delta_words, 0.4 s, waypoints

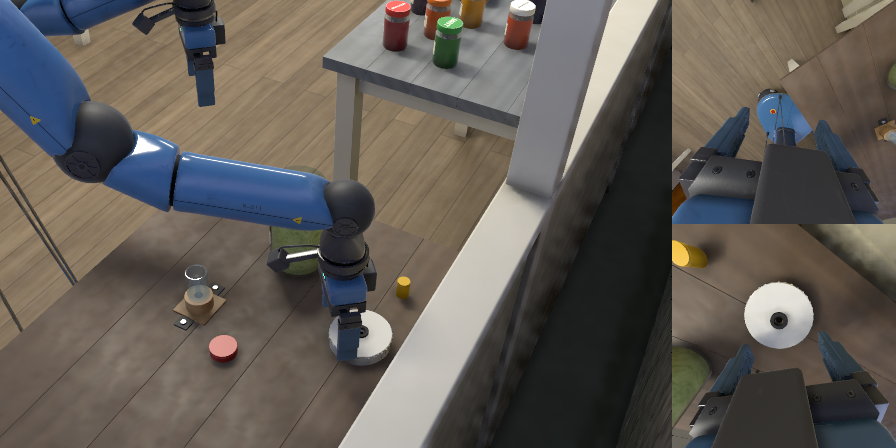R 35 871 764, 0 100 0, 21 0 -98, 94. L -211 734 1195, 0 100 0, 29 0 -96, 94. Base. Camera 916, 2 66 75, 100 -3 0

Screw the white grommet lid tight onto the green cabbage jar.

R right 1 down 27 away 2 tipaway 0 L right 0 B500500500
